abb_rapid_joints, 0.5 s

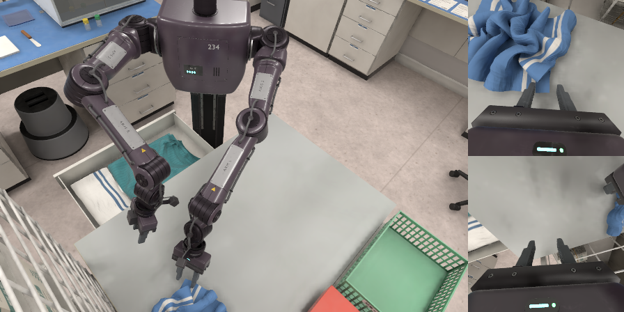R joints 97 15 -124 73 -67 -4 30, 601 -170 882, 22 -26 -94, 87 50 7, 44. L joints 70 -7 -102 23 -39 -6 95, 715 -9 800, 47 -16 -87, -42 -90 -7, 44. Torso joints 759. Base. Camera 985 83 1816, -61 4 -79, -3 100 7
T_ROB_R: MoveAbsJ [96.7,14.8,-124.0,73.0,-66.9,-4.0,30.5], vmax, fine, tool0;
T_ROB_R: g_MoveTo 44.1;
T_ROB_L: MoveAbsJ [70.1,-7.0,-102.1,23.2,-38.9,-6.4,94.8], vmax, fine, tool0;
T_ROB_L: g_MoveTo 43.8;
Set_torso [759.1];
Set_base [0.0,0.0,0.0];

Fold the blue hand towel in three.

T_ROB_R: MoveAbsJ [96.7,14.8,-124.0,72.8,-66.9,-3.9,30.4], vmax, fine, tool0;
T_ROB_L: MoveAbsJ [69.7,-7.9,-102.2,21.5,-38.5,-6.3,94.3], vmax, fine, tool0;
